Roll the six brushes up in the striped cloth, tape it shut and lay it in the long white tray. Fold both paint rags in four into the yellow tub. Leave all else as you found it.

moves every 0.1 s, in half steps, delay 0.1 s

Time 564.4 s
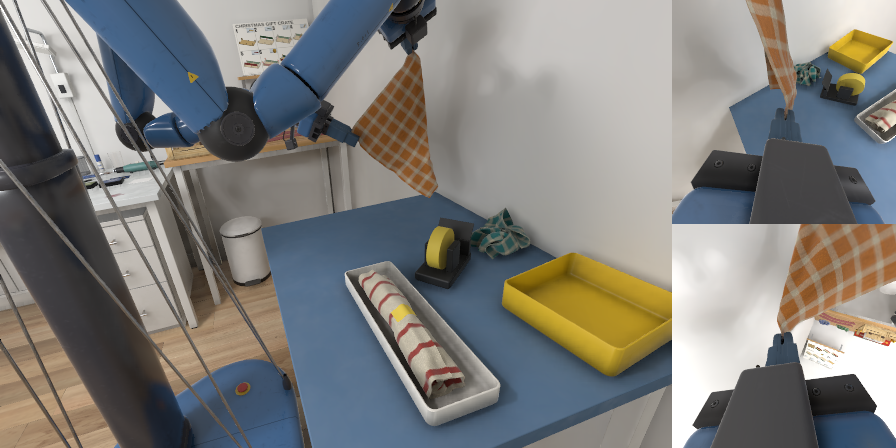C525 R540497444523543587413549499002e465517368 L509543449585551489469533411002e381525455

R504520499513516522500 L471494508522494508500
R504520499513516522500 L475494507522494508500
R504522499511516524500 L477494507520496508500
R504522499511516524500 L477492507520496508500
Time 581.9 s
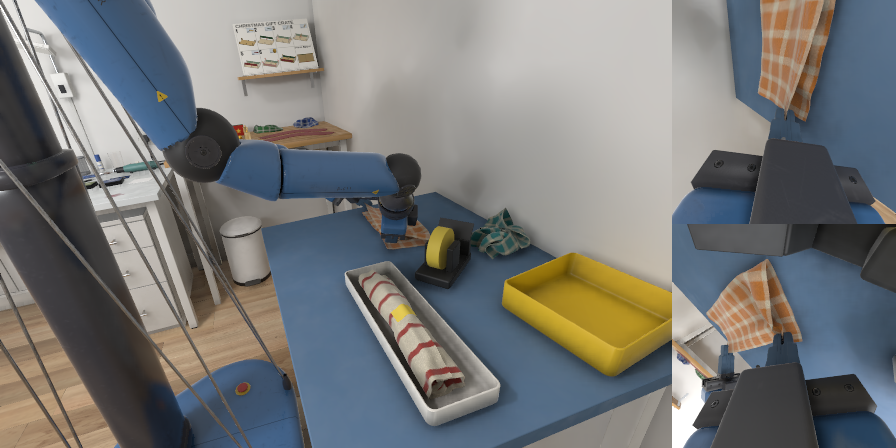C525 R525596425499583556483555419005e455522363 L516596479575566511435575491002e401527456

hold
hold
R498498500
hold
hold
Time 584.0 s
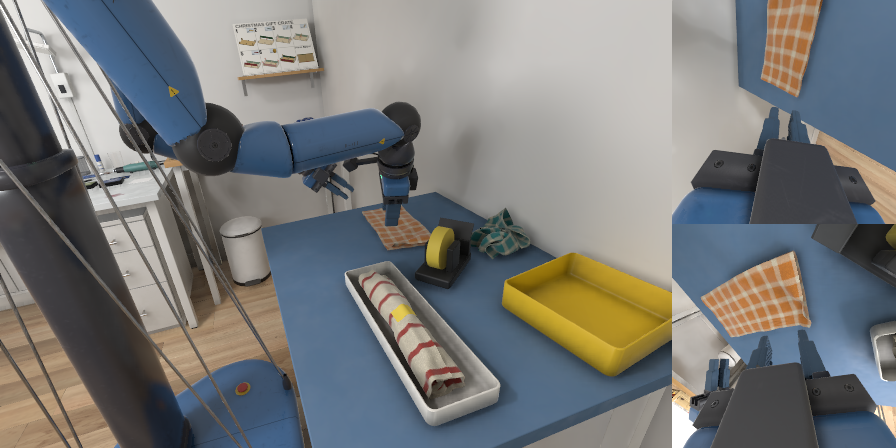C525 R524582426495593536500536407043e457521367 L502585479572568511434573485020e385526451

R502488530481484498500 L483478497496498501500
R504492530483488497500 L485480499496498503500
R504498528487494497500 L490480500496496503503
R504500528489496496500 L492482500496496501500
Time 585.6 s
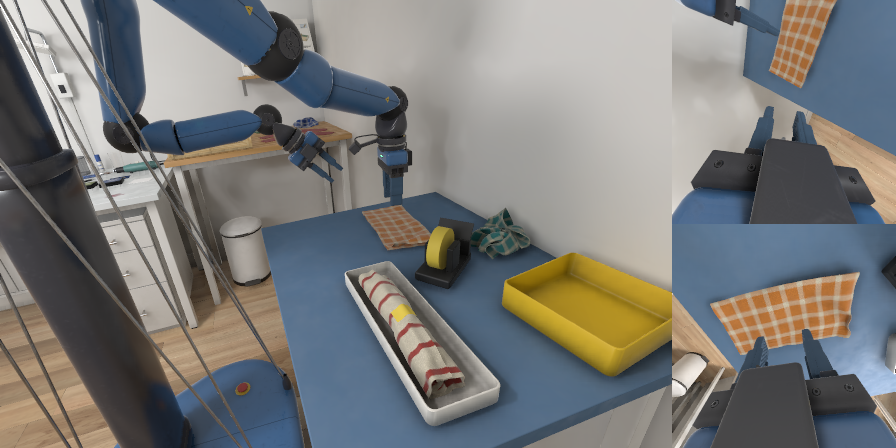C525 R530583452500600500515500401050e477493401 L495571479569572511433569473030e378525449

hold
hold
hold
hold
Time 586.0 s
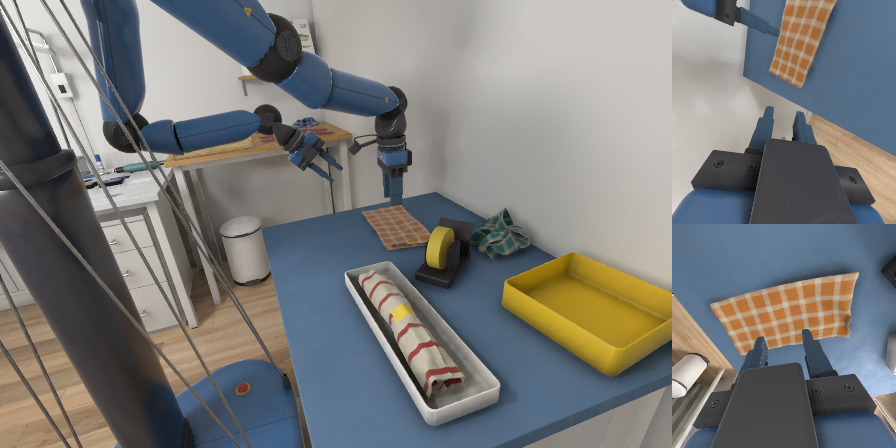C525 R530583452500600500514500401050e477493400 L495571478569572511433569473030e378525449

R500498500e497512496 L500498500
Re493524493 Le498512498
Re492532491 L498498500e498518498
Re490538492 Le500522500
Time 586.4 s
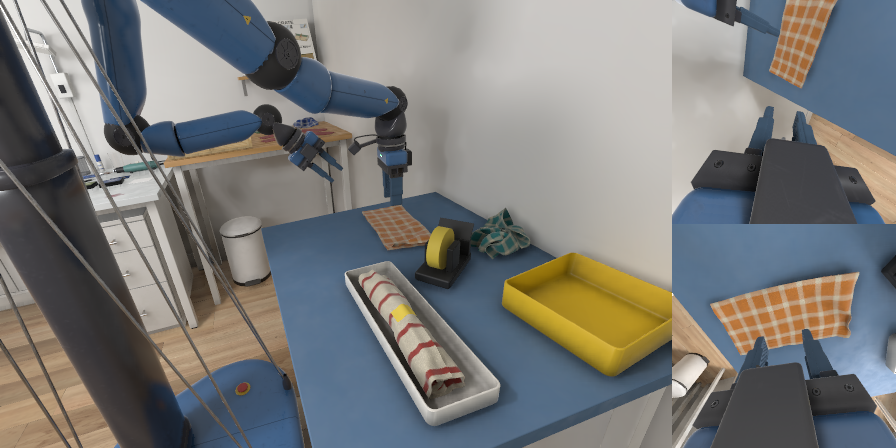C525 R530583452500600500514500401050e476496399 L495571478569572511433569473030e378526449

Re490542490 L500498500e500528500
Re492546491 Le500532500
Re493548493 Le502536500
Re493548493 Le502540502
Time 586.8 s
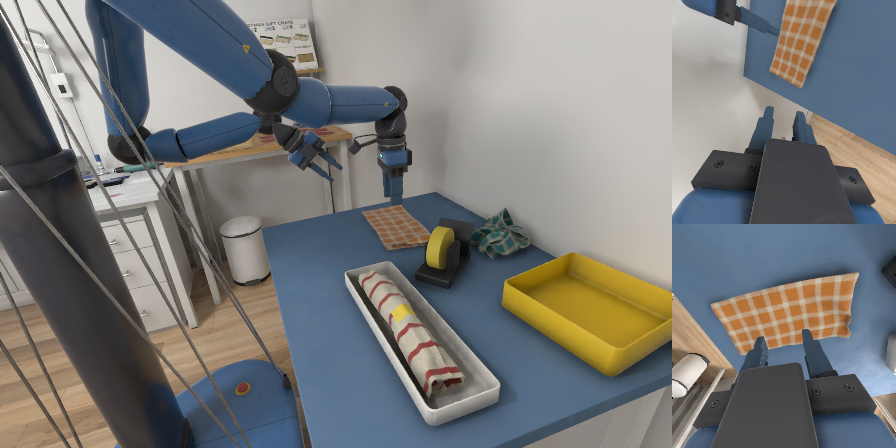C525 R530583452500600500514500401050e474505397 L495571478569572511433569473030e378532449

Re495548495 Le504540501
Re497544496 Le504540501
Re498542498 Le507540503
Re498542498 Le507540503
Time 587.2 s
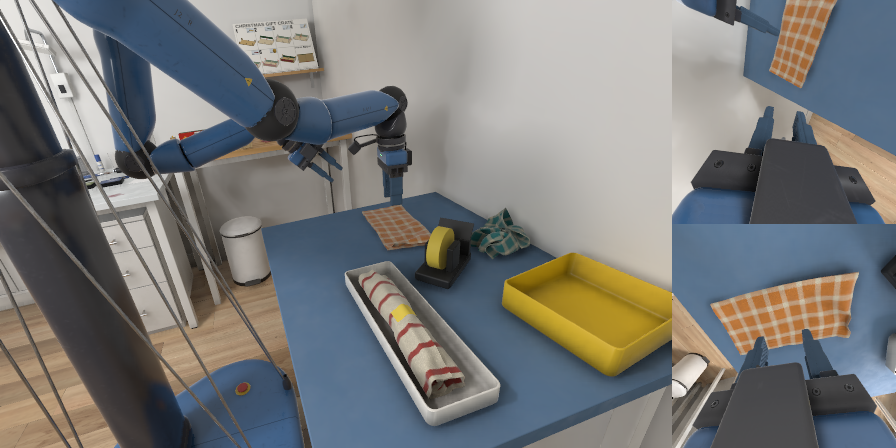C525 R530583452500600500514500401050e473516396 L495571478569572511433569473030e379541449

Re500540500 Le509542502
Re500540500 Le511542504
Re502538502 L500500500e511542504
Re502532502 Le511536502
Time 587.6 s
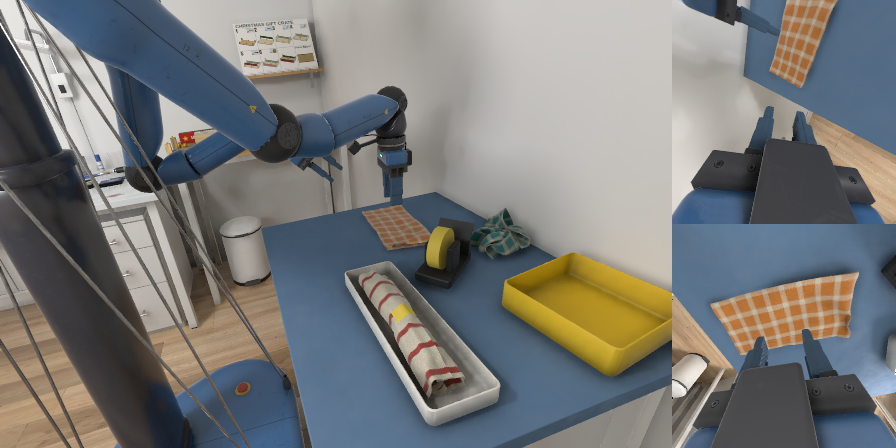C525 R530583452500600500514500401050e472525396 L495571478569572511433569473030e381550450

R500500500e502524502 Le509528502
Re502518502 Le509522502
hold
Re500510500 Le502512502
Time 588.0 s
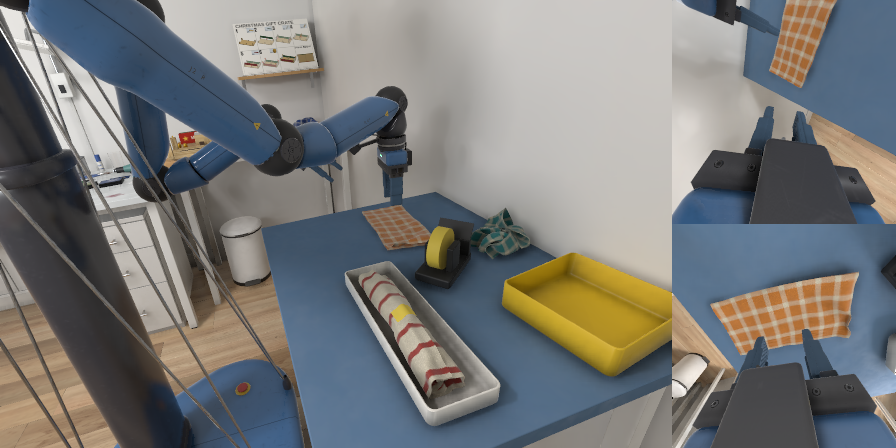C525 R530583452500600500514500401050e473531396 L495571478569572511433569473030e383557450

hold
hold
R500500500
hold
hold
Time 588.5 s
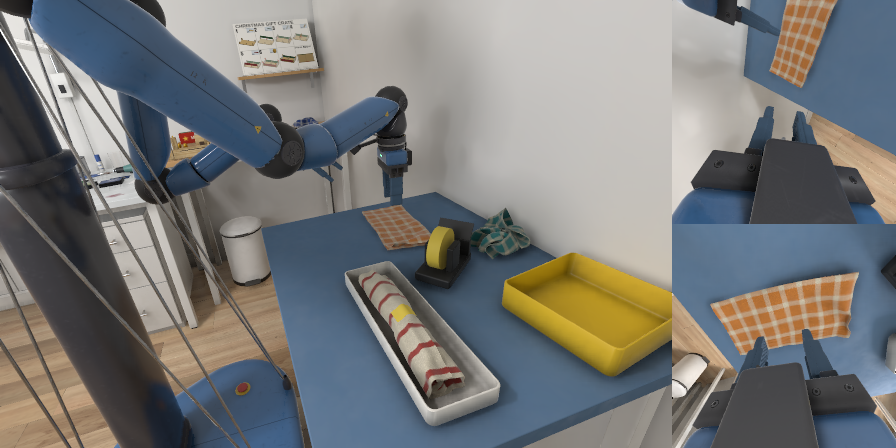C525 R530583452500600500514500401050e473533396 L495571478569572511433569473030e384558451

R500514498
R500526498500498500500
R501530496
R502528498
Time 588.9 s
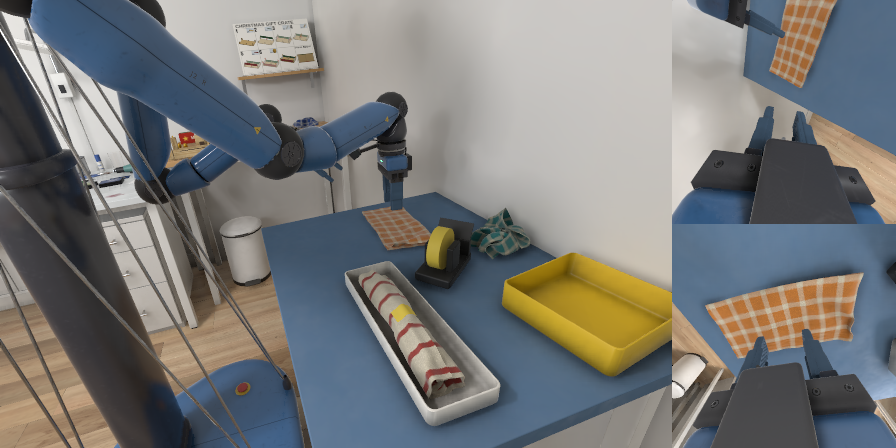C525 R530587451500600500515500401050e473533396 L495571478569572511433569473030e384558451

R502528498
R500528498500498500500
R499528496
R501528496
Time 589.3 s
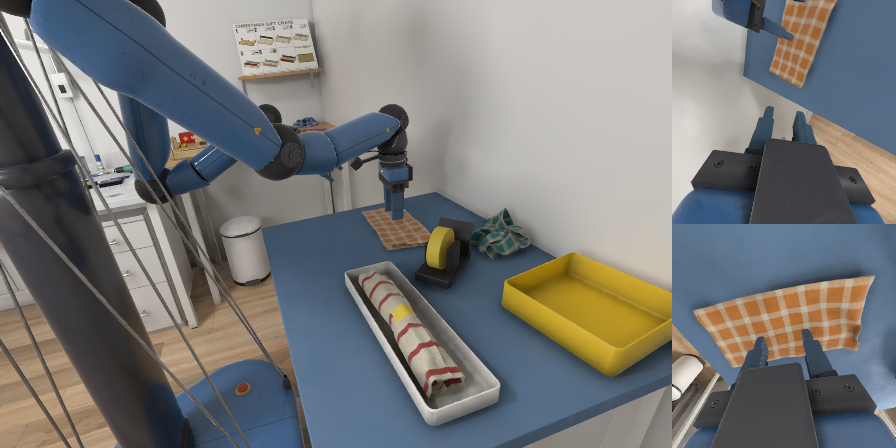C525 R530593451500600500516500401050e473533395 L495571478569572511433569473030e383558450

R502528498
R500526498500498500500
R500516500
hold
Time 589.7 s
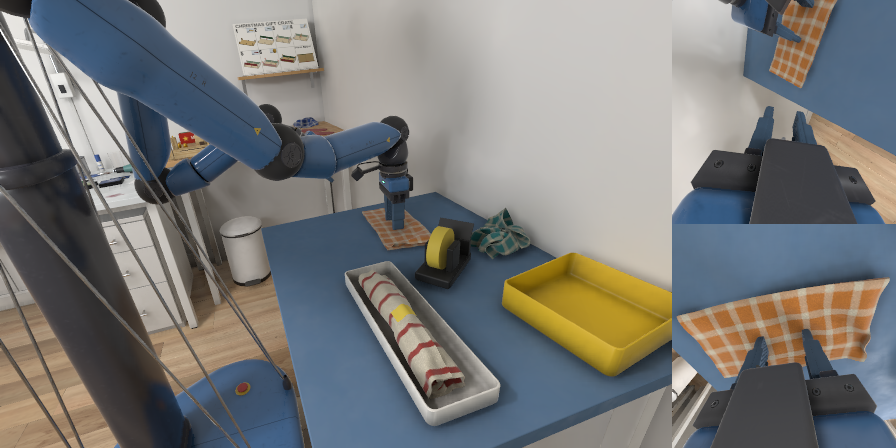C525 R530600450499600500517500401050e473533395 L495571478569572511433569473030e383558450

R500498500
hold
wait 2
R500502500
R500504500
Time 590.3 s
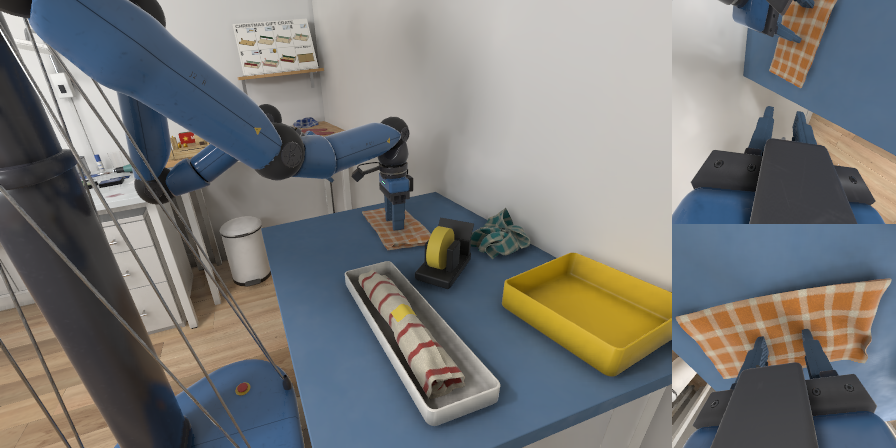C525 R530600450500600500517500401050e473533395 L495571478569572511433569473030e383558450

hold
hold
hold
R500502500
R500502500500500500492
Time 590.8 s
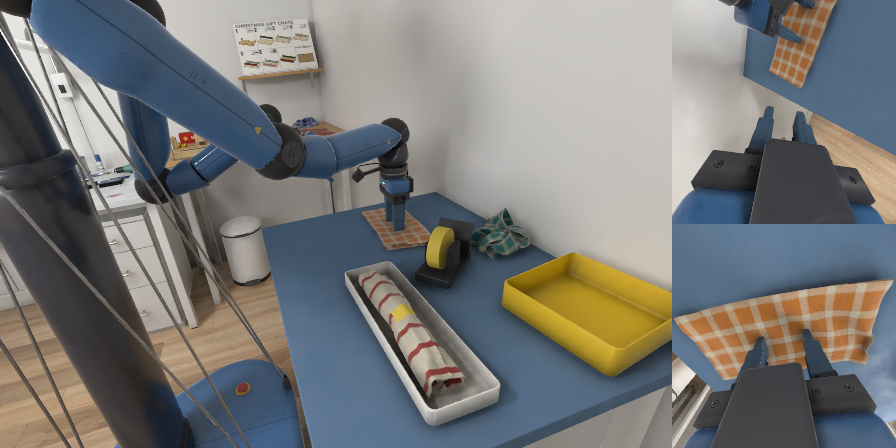C525 R530600450500600500517500401050e473533395 L495571478569572511433569473030e383558450

hold
hold
R500502500
hold
R498502498
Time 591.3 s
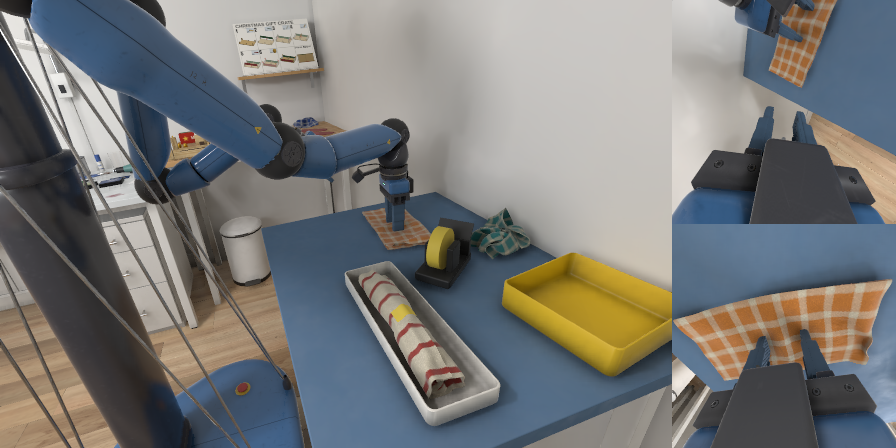C525 R531600450500600500517500401042e473533395 L495571478569572511433569473030e383558450

R498504498500500500493
R500504500
hold
hold
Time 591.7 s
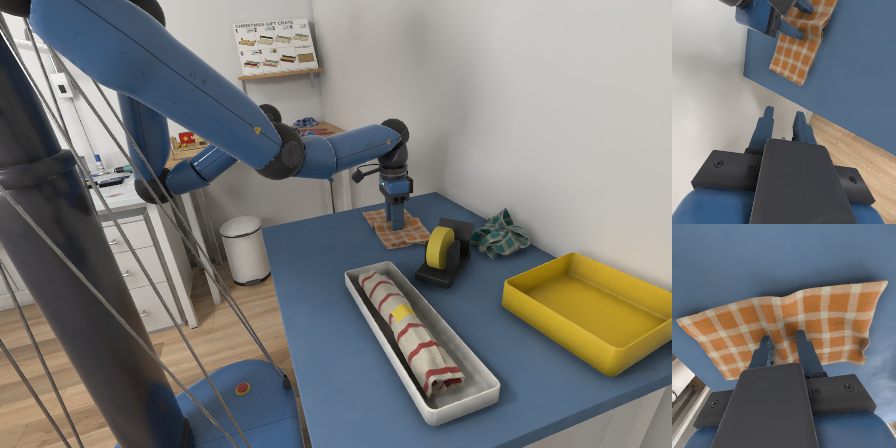C525 R530601450500600500517500401035e473533395 L495571478569572511433569473030e383558450

R500502500500500500493
hold
hold
L500500500
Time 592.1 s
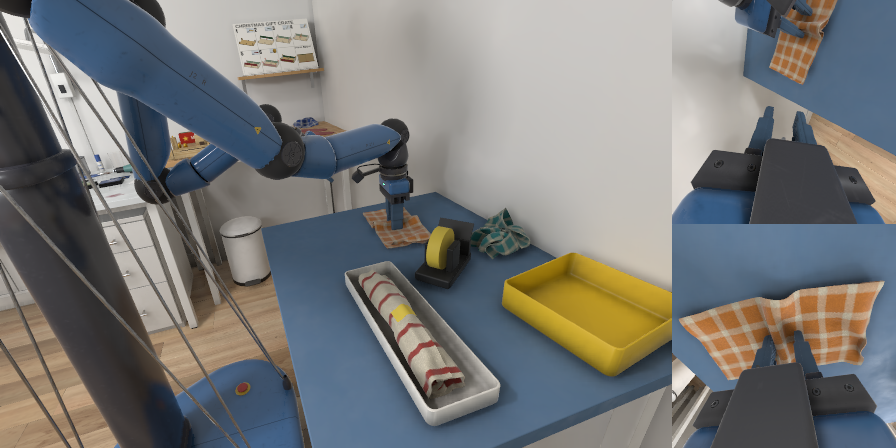C525 R530600450500600500517500401028e473533395 L495571478569572511433569473030e383558450

R500502500500500500492
hold
hold
hold
R500502498500500500493
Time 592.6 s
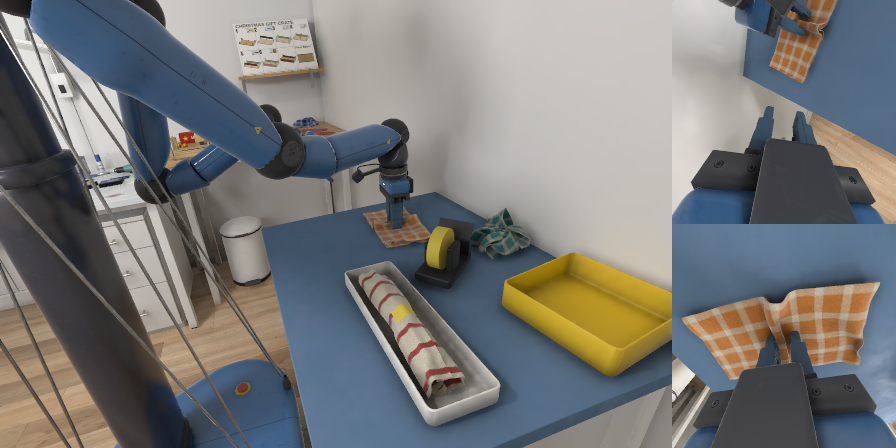C525 R530600450500600500517500401021e473533396 L495571478569572511433569473030e383558450

hold
hold
R500504500
R500504500500500500493
R500502500500500500493
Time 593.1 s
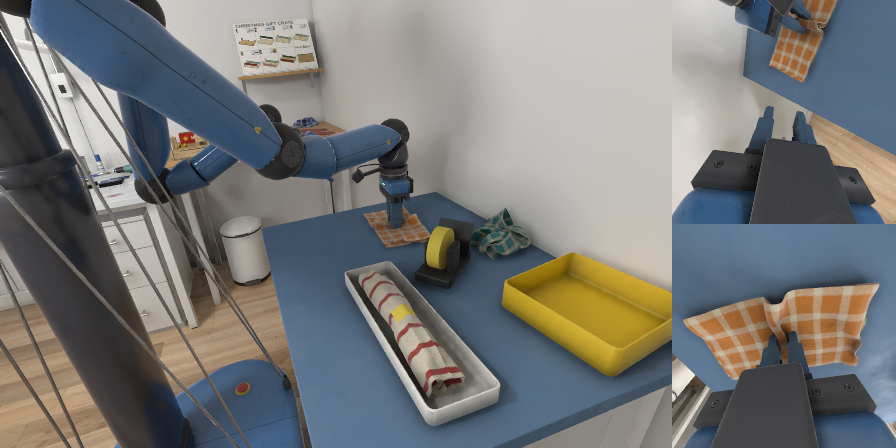C525 R530601450500600500517500401014e473533395 L495571478569572511433569473030e383558450

R498502500500500500495
R500504498500500500495
R500504498500500500495
hold
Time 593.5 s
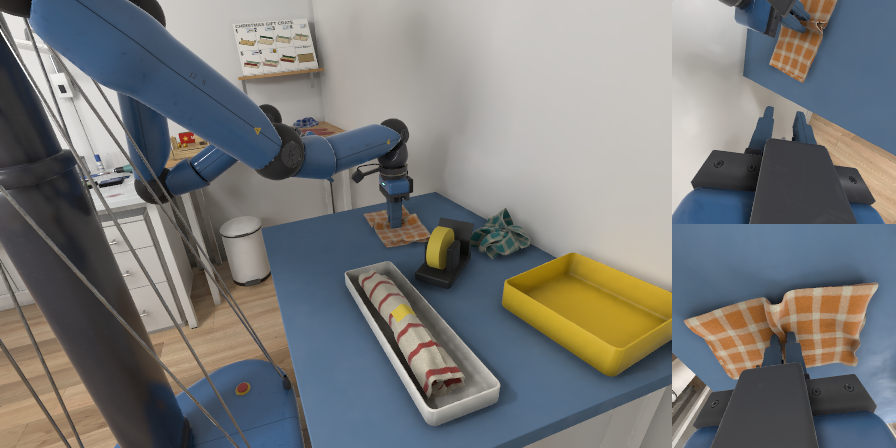C525 R530600450500600500517500401009e473533395 L495571478569572511433569473030e383558450

hold
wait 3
R500496498
R500490498
R500484500
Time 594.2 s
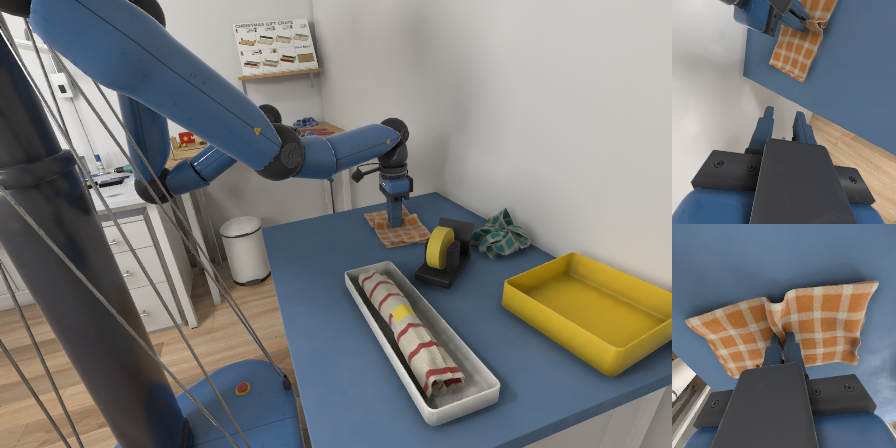C525 R530600450500600500517500401008e473533395 L495571478569572511433569473030e383558450

R500480500
R498478500
R498476500
R500476500
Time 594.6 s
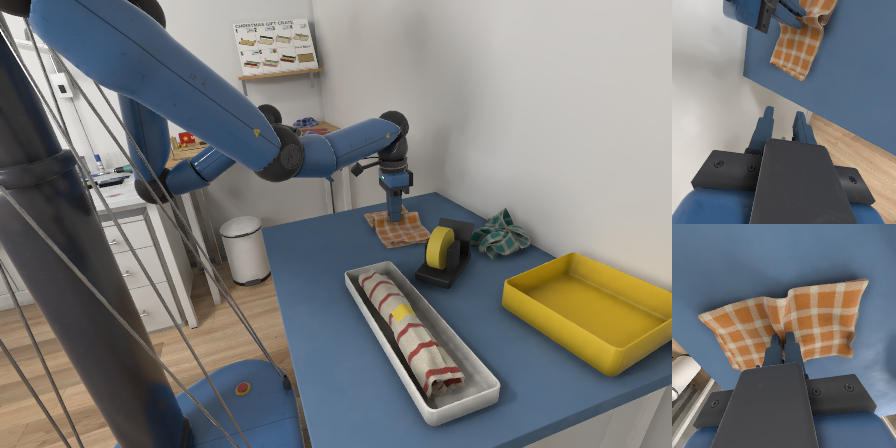C525 R530595450500600500517500401008e472534395 L495571478569572511433569473030e383558450

R502476500
R500474500
R500472500
R500472500
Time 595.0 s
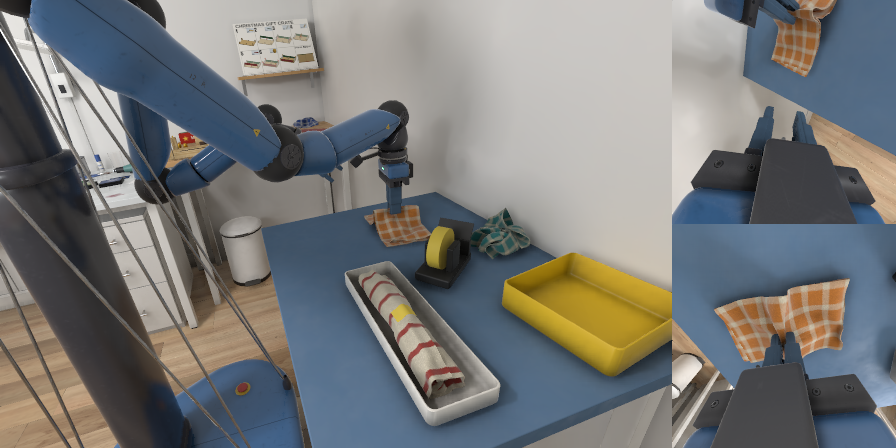C525 R530590450500600500517500401008e472534395 L495571478569572511433569473030e383558450

R500470500
R500468500
R500466500
R502464498
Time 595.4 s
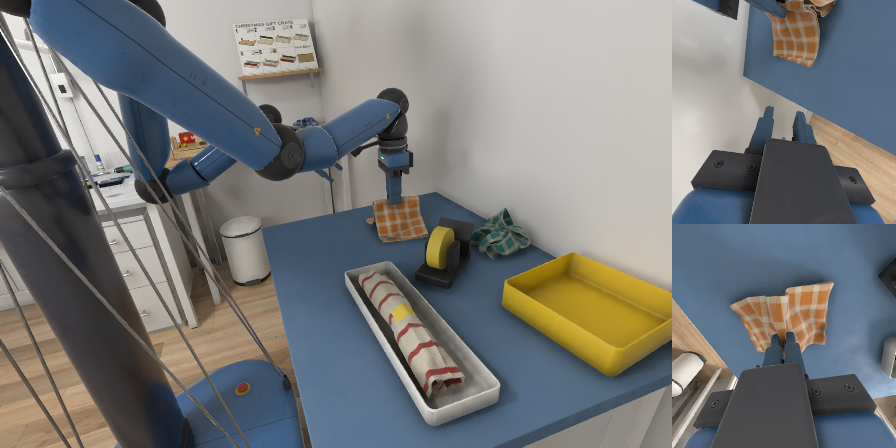C525 R530583450500600500517500401008e473533395 L495571478569572511433569473030e383558450

R502462498
R500460500
R500458500
R502458498
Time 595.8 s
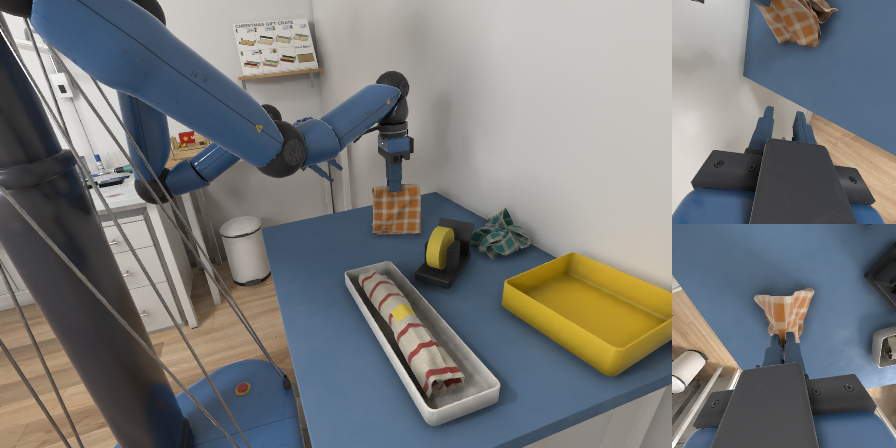C525 R531574450500600500517500401008e474532396 L495571478569572511433569473030e383558450

R502456498
R502454500
R502456500
R500474500
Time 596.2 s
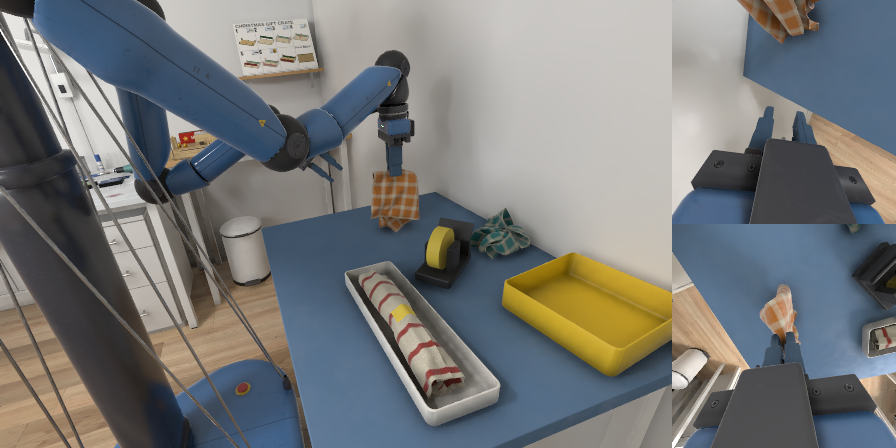C525 R531564450500600500517500401008e475530397 L495571478569572511433569473030e383558450

hold
R500500500
hold
hold
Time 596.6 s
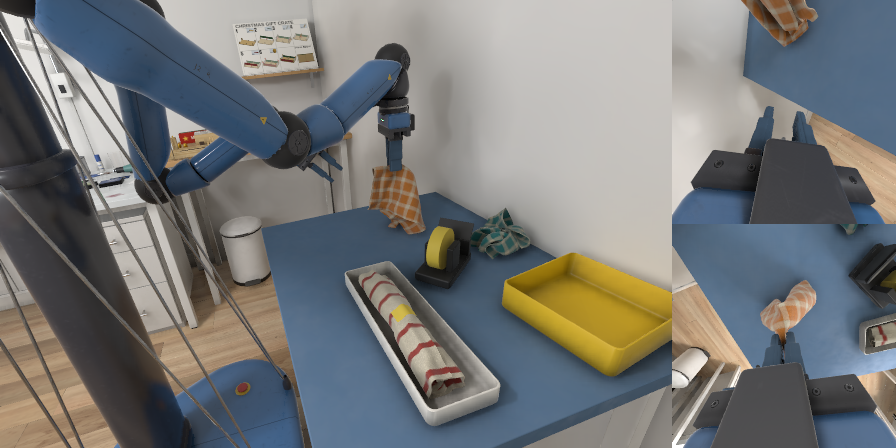C525 R531562450500600500517500401008e476529398 L495571478569572511433569473030e383558450

hold
hold
hold
hold
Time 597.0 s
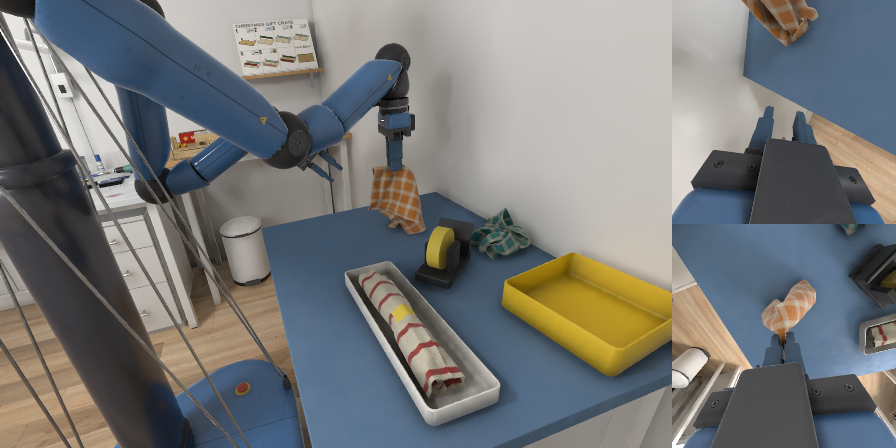C525 R531562450500600500517500401008e476529398 L495571478569572511433569473030e383558450

hold
hold
hold
hold
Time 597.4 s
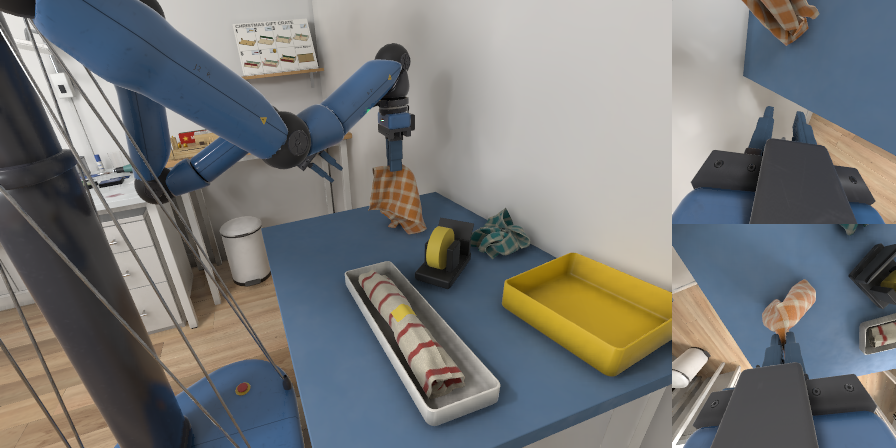C525 R531562450500600500517500401008e476529398 L495571478569572511433569473030e383558450

hold
R500496500 L500496500
R500486500e500484502 L500486500e500486500
R500470500e500468500 L500472500e498470500
R500458500e500458502 L500458498e500460500
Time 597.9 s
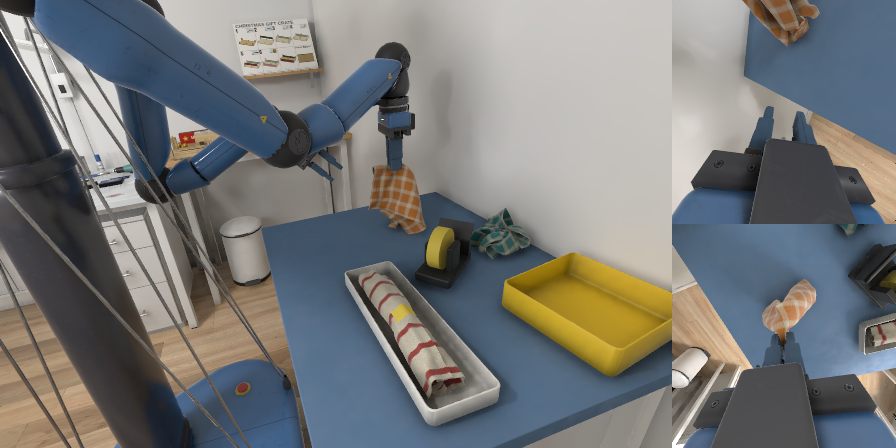C525 R531561450500600500517500401008e476528398 L495570479569572511433569473030e384557451

R498448498e502456502 L498450498e502460502
R498450500e502456502 L500450500e502460502
R500456500e500458502 L500454500e502460500
R500460500e500460500 L500458500e500460500
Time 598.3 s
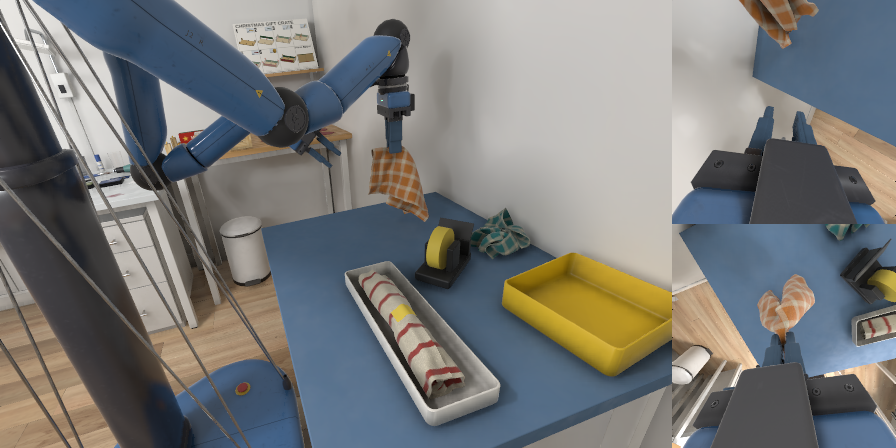C525 R531550450500600500517500401008e476518398 L495559478569572511433569473030e384548451

R500460500e500460500 L500460500e500460500
R500462500e500460500 L500462500e498460500
R500462498e500460500 L500460500e498460500
R500460498e500460500 L500460500e498460500
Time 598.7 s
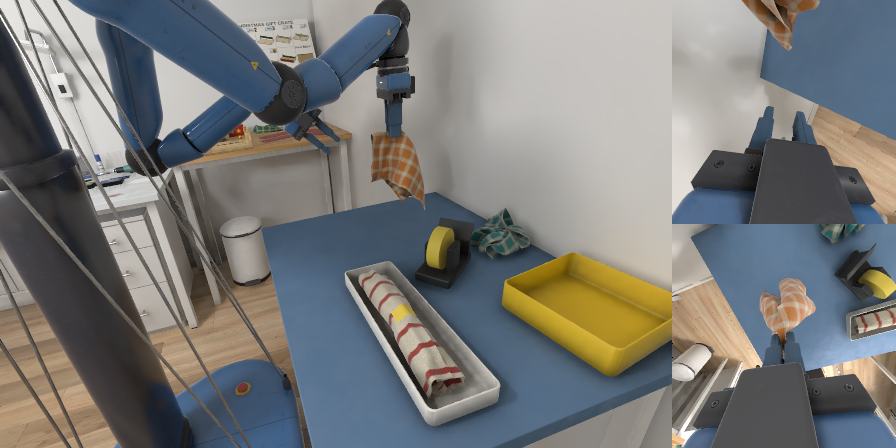C525 R531541450500600500517500401008e476509398 L495550478569572511433569473030e384539451

R500464500e500460500 L500464500e498460498
R500474500e498464498 L500474500e493460497
R498488500
hold
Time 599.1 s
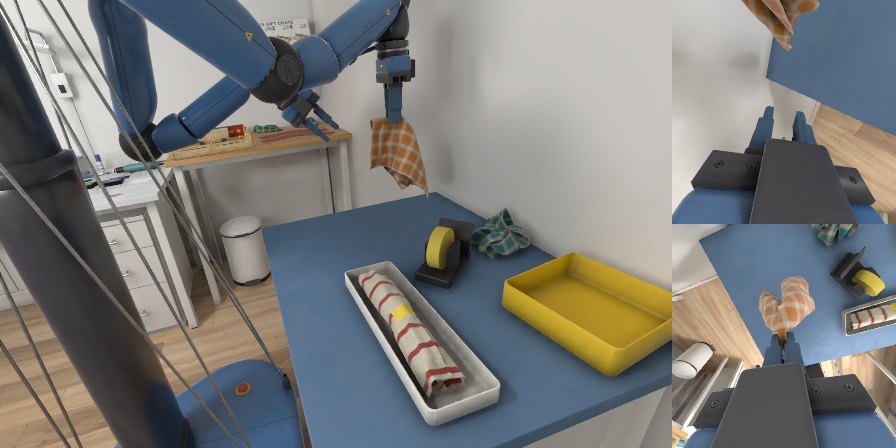C525 R531534450500600500517500401008e476500398 L495542478569572511433569473030e384530451

hold
L500496500
hold
hold
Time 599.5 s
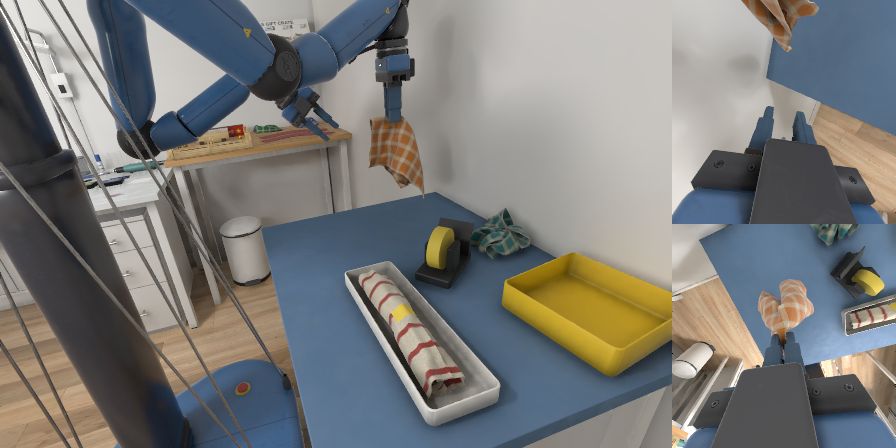C525 R531534450500600500517500401008e476500398 L495542478569572511433569473030e383530450

hold
hold
hold
hold
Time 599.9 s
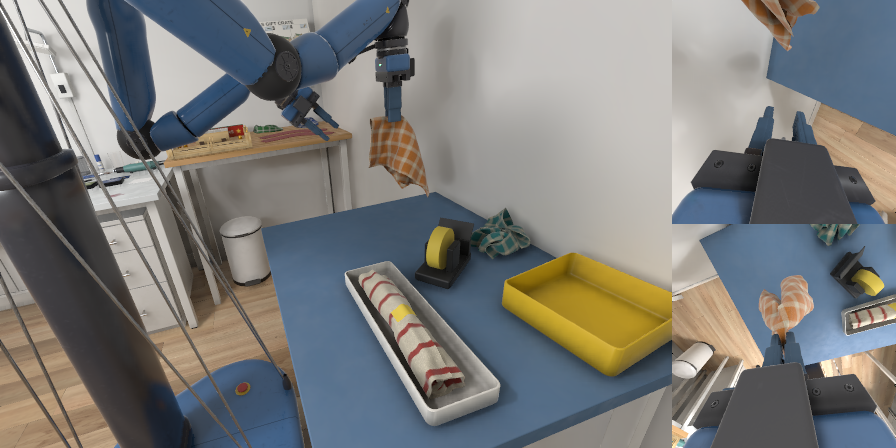C525 R531534450500600500517500401008e476500398 L495542478569572511433569473030e383530450

hold
hold
hold
hold
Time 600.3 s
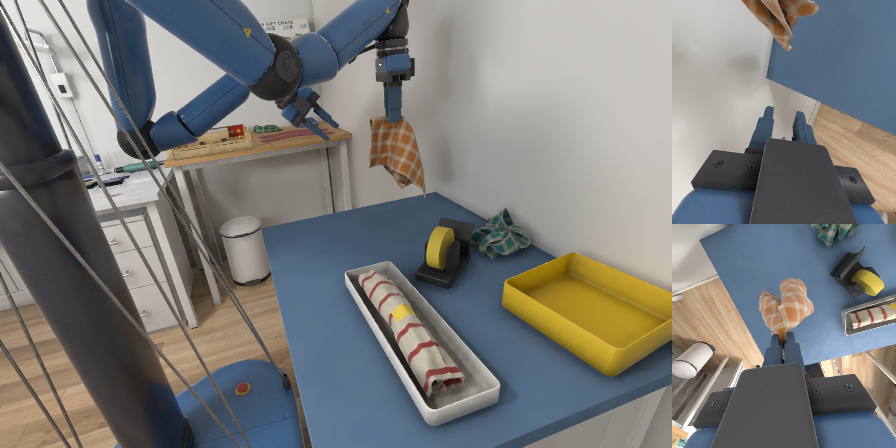C525 R531534450500600500517500401008e476500398 L495542478569572511433569473030e383530450

hold
L500502500498500498500
L502510498490500490500
L503518493482500483503
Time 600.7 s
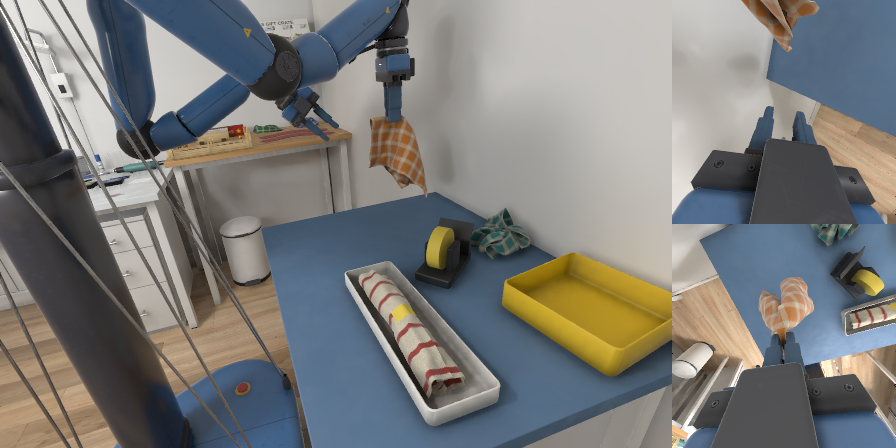C525 R531534450500600500517500401008e476500398 L495543478570571509434569471030e383529450

L503520493479500478500
L502520491479500478505
L504518489479500478500
L506518489479502478500
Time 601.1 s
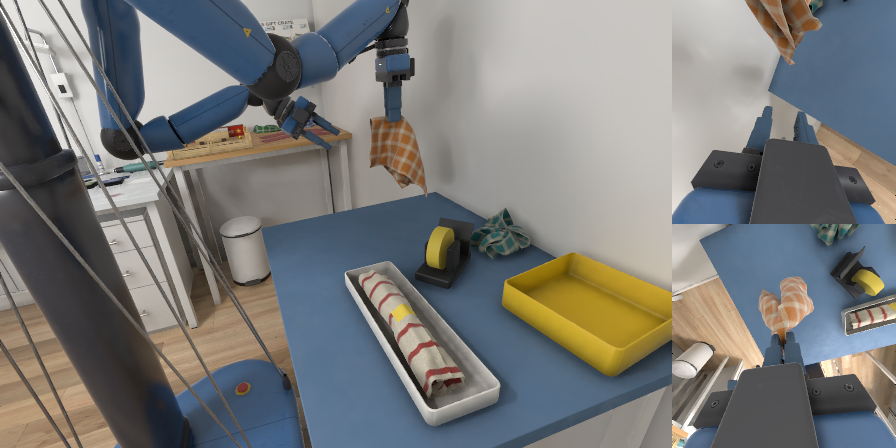C525 R531534450500600500517500401008e476500398 L496547476580559499445573460035e377528446

L506518489479502478500
L506514489479500478503
L503514487477500478500
L503514485477500478500
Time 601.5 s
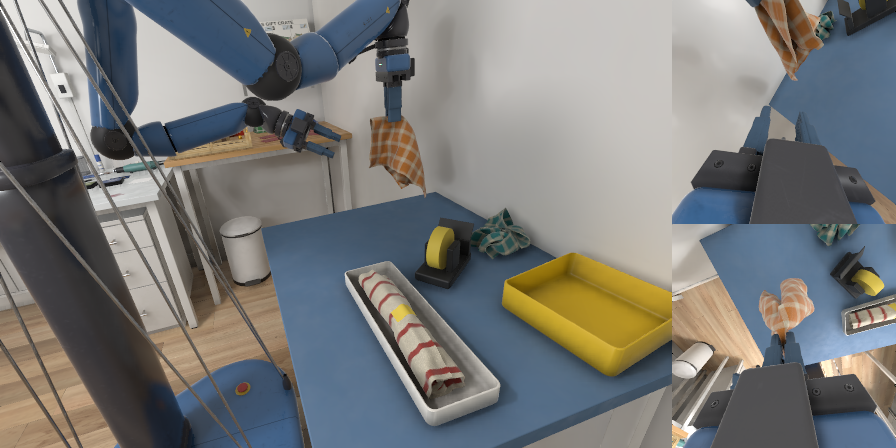C525 R531534450500600500517500401008e476500398 L497551474589544490458574448038e375527442

L503512487479500478500
L505510487479502478500
L505508485480502480500
L505508485480502480503
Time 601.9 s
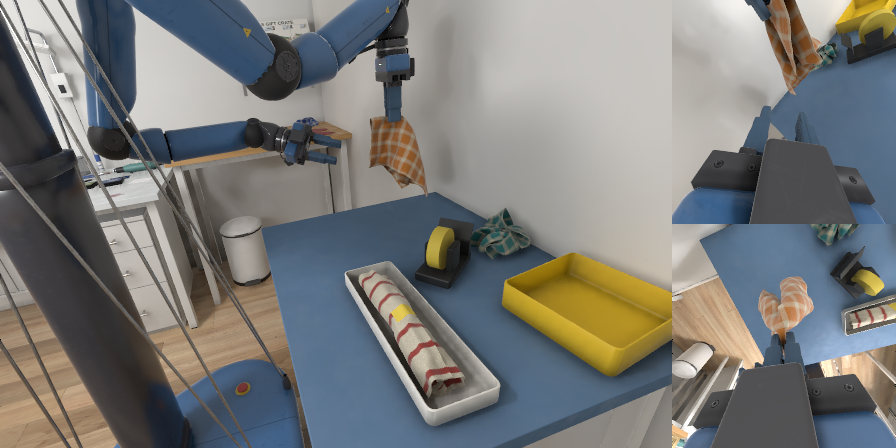C525 R531534450500600500517500401008e476500398 L498554471595526483470571436038e374526441

L509508484480506482500
L513506483480508484500
L519506482480508484500
L525506481480506482500
